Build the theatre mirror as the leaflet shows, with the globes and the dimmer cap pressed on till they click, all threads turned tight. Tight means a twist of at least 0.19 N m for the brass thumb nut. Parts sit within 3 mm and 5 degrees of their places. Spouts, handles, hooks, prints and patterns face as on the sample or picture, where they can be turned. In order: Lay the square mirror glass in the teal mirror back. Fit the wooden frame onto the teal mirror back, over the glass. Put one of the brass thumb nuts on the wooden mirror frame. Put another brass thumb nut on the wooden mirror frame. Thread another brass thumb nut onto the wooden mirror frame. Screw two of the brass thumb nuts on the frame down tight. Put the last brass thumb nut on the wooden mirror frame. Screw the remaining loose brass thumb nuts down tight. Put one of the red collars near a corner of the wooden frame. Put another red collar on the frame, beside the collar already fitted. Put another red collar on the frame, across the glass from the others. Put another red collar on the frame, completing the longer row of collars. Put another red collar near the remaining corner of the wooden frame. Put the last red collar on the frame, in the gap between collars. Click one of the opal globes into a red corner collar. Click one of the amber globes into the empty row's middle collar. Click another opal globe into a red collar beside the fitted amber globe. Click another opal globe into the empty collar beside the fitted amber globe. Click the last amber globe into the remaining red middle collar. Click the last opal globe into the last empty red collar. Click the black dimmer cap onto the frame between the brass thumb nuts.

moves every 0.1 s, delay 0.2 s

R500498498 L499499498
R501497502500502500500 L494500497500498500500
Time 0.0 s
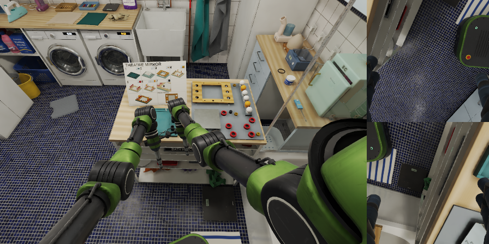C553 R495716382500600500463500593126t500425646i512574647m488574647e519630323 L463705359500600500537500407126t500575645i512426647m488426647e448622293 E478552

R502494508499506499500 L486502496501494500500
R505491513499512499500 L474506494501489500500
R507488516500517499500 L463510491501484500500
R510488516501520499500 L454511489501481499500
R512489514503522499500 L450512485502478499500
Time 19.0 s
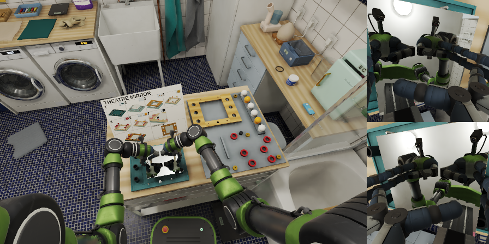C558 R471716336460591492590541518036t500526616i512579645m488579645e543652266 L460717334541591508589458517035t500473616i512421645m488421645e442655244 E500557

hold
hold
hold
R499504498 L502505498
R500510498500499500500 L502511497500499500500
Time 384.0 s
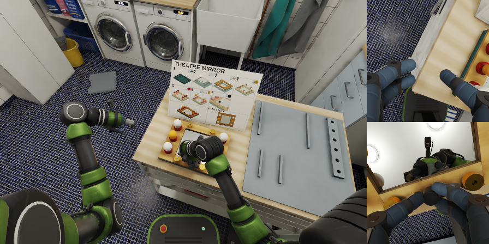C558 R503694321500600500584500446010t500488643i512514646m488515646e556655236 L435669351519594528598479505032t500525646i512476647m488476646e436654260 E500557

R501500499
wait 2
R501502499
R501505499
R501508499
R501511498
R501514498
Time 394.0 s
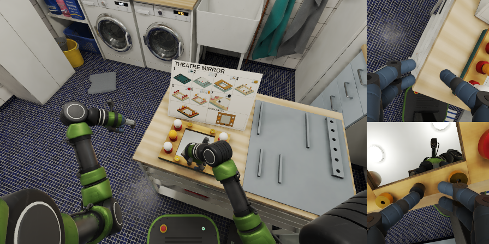C557 R507691320496600504584506446024t500481645i512522646m488522646e559654232 L435669352519594529598479505032t500525646i512476647m488476646e436654262 E500557

hold
Rt500485505
Rt500484505
hold
R504529497t500483505
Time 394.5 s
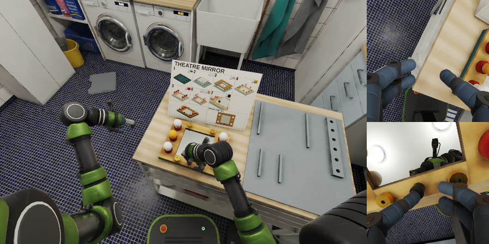C557 R507691320495600505584507446024t500480645i512522646m488522646e559654231 L435669352519594529598479505032t500525646i512476647m488476646e436654262 E500557

R504528497
R503521497
R503514498t500483506
R502508498
R502503499
R501503499t500485504
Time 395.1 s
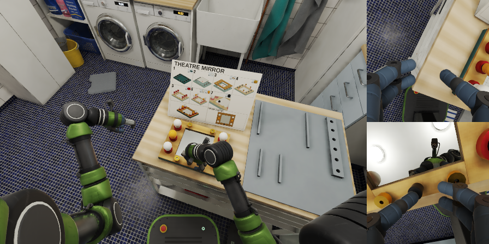C557 R508691319496600504584505446027t500478646i512522646m488522646e558654231 L435669352519594529598479505032t500525646i512476647m488476646e435654262 E500557

hold
hold
R499506500t500490500
Rt500492500
Rt500494499
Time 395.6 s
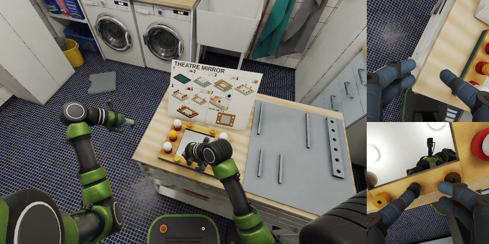C558 R508690318498600501584502446033t500472649i512522646m488522646e558654232 L435669352519594528598479505032t500525646i512476647m488476646e435654261 E500557

Rt500499499
R500502499t500503498
R500498499t500512497i500496499m500496499
R499493500t500522493i500489497m500489497
R491493505t500531488i500481493m500481493
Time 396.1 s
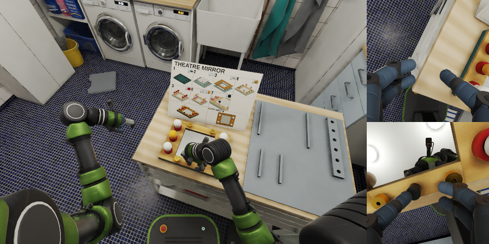C558 R508691318499600500584501446034t500470647i512521646m488522646e558655232 L435669352519594528598479505032t500525646i512476647m488476646e436654261 E500557

R483496510t500531485i500481492m500481492
R483503510t500491504i500508503m500508503
R489510507t500481509
R495514503
R499515500
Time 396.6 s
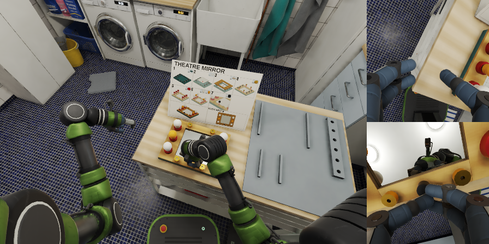C558 R504690321500600500584500446001t500492640i512510643m488510643e556655237 L435669351519594528598479505032t500525646i512476647m488476646e436654261 E500557

R500511498
hold
hold
hold
hold
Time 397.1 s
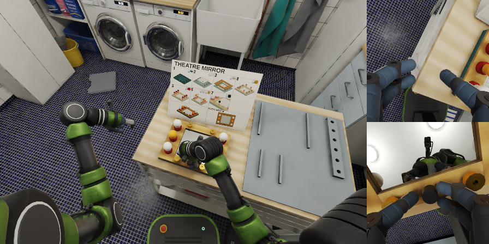C558 R503694321500600500584500446024t500479646i512520647m488520647e556655236 L435669351519594528598479505032t500525646i512476647m488476646e436654261 E500557

Rt500504500i500496500m500496500
Rt500505500i500495500m500495500
Rt500505500i500495500m500495500
Rt500501500i500499500m500499500
hold
Rt500500499
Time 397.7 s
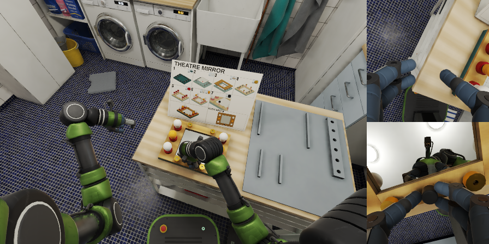C558 R503694321500600500584500446017t500483645i512517647m488517647e556655236 L435669351519594528598479505032t500525646i512476647m488476646e436654260 E500557

Rt500502499i500498499m500498499
hold
hold
Rm500499500
hold
hold
R500499500
hold
R500498500
hold
R500498499m500498499
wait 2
Rm500499500
Rt500497500i500502500m500502500
Rt500490501i500508500m500509500
Rt500485501i500512500m500513500
Rt500487500i500511500m500512500
